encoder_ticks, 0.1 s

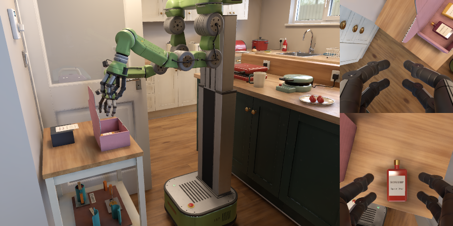R joints 4 -11 58 47 34 -95 98, 566 -211 880, 25 8 -97, 29 -96 0, 74, tips 19 -45 147, 18 45 147, -18 44 147, -18 -44 147. L joints 6 -3 82 40 41 -120 68, 621 259 1111, 37 5 -93, -77 -54 -34, 21, tips 19 19 146, 18 -19 147, -18 -19 147, -18 19 147. Torso joints 806. Base. Camera 836 1347 1394, -39 -86 -33, -91 42 -3
2098,1923,2710,2578,2438,962,3158,74,19,-45,147,18,45,147,-18,44,147,-18,-44,147,2121,2016,2978,2507,2511,682,2818,21,19,19,146,18,-19,147,-18,-19,147,-18,19,147,806,0,0,2048

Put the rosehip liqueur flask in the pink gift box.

2096,1930,2689,2571,2425,989,3152,74,19,-45,147,18,45,147,-18,45,147,-18,-45,147,2121,2017,2978,2507,2511,682,2818,22,19,19,146,18,-19,147,-18,-19,147,-18,19,147,806,0,0,2048
